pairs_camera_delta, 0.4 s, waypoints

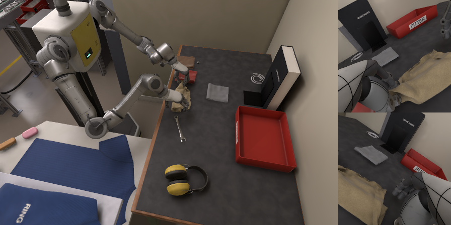R 38 -37 1097, 5 55 83, 99 6 -10, 79, tips 11 4 134, 25 99 135, 6 99 135, -11 100 132. L 77 -185 1251, 0 73 69, -96 -18 20, 0, tips 18 -47 132, 25 -62 135, 7 -62 135, -11 -57 131. Base. Camera 1820, -1 -62 -78

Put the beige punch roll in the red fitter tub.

R: position x=+2 y=+0 z=+11 grip=+1 thumb thumb_x=+0 thumb_y=+0 thumb_z=+0 index index_x=+0 index_y=+0 index_z=+0 middle middle_x=+0 middle_y=+0 middle_z=+0 ring ring_x=+0 ring_y=+0 ring_z=+0 | L: position x=+0 y=+0 z=+0 thumb thumb_x=+1 thumb_y=-18 thumb_z=-8 index index_x=-2 index_y=+15 index_z=-6 middle middle_x=+0 middle_y=+6 middle_z=-3 ring ring_x=+0 ring_y=-1 ring_z=+0 | base forward=+0 left=+0 turn_left=+0.0
